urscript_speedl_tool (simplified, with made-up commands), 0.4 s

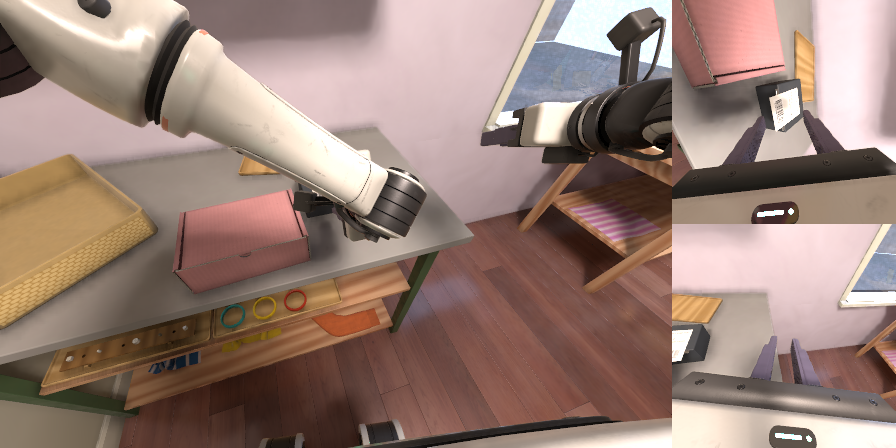R 299 215 417, -2 54 84, 100 2 1, 27. L -1 320 394, -22 57 79, -16 -82 55, 70. Base. Camera 436, 0 73 68, 100 0 0

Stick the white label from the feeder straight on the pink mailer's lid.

right: speedl(in_tool([0.000, 0.000, 0.000, 0.00, 0.00, 0.00]), a=5)
right: rq_move(202)
left: speedl(in_tool([0.000, 0.000, 0.072, 0.00, 0.00, 0.00]), a=5)
left: rq_move(115)
set_base([0.000, 0.000, 0.000])
